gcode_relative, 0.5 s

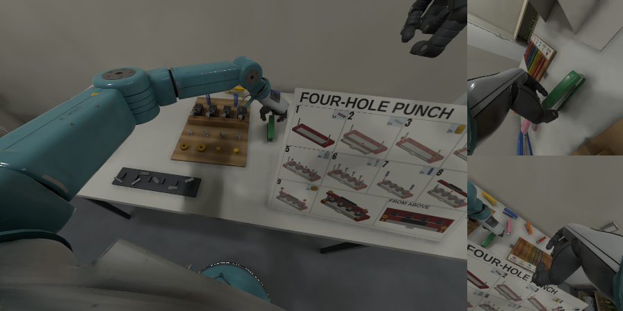R 549 -140 333, 0 0 -100, 100 0 0, 21, tips 17 22 107, 17 72 107, 6 43 74. L 684 39 40, 33 6 -94, -19 98 0, 24, tips 15 -20 125, 15 -74 125, 6 -43 74. Base. Camera 202 24 430, 56 20 -80, 33 -94 0

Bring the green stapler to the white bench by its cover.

T2 G91 G1 X0.0 Y0.0 Z0.0 A0.0 B0.0 C0.0 S11.8
T2 M100 (thumb) -0.6 -8.2 0.5
T2 M100 (index) -0.5 8.0 0.7
